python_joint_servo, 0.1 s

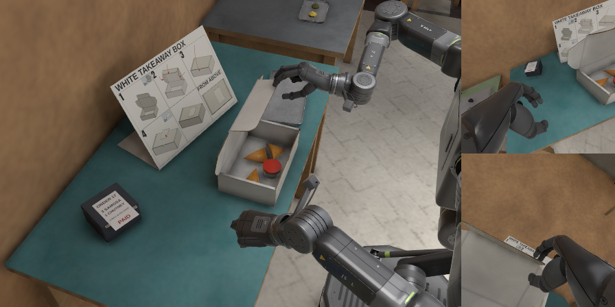R joints 91 42 -102 129 -13 -82 107, 528 -84 259, 80 17 -58, 59 -3 81, 34, tips 15 22 124, 24 71 125, 7 71 125, -10 40 66, -21 39 60. L joints 78 89 -71 114 86 -50 34, 452 368 198, 7 -31 -95, -100 -2 -6, 35, tips 15 -21 124, 24 -71 126, 7 -71 125, -10 -40 66, -21 -39 60. Torso joints 276. Base. Camera 299 930 1065, 25 -65 -72, -94 -35 -1
right.servo_j([1.584, 0.728, -1.785, 2.249, -0.226, -1.428, 1.864])
right.gripper.move(0.034)
right.move_thumb(0.015, 0.022, 0.124)
right.move_index(0.024, 0.071, 0.125)
right.move_middle(0.007, 0.071, 0.125)
right.move_ring(-0.010, 0.040, 0.066)
right.move_little(-0.021, 0.039, 0.060)
left.servo_j([1.353, 1.548, -1.233, 1.992, 1.502, -0.870, 0.593])
left.gripper.move(0.035)
left.move_thumb(0.015, -0.021, 0.124)
left.move_index(0.024, -0.071, 0.126)
left.move_middle(0.007, -0.071, 0.125)
left.move_ring(-0.010, -0.040, 0.066)
left.move_little(-0.021, -0.039, 0.060)
torso.move(0.276)
base.move(0.000, 0.000, 0.000)

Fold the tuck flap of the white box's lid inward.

right.servo_j([1.687, 0.914, -1.723, 2.233, 0.108, -1.141, 1.867])
right.gripper.move(0.033)
right.move_middle(0.006, 0.069, 0.125)
left.servo_j([1.370, 1.407, -1.220, 1.922, 1.416, -0.868, 0.814])
left.move_thumb(0.015, -0.022, 0.124)
left.move_index(0.024, -0.072, 0.126)
left.move_middle(0.007, -0.071, 0.126)
left.move_ring(-0.011, -0.040, 0.066)
left.move_little(-0.021, -0.038, 0.060)
torso.move(0.275)
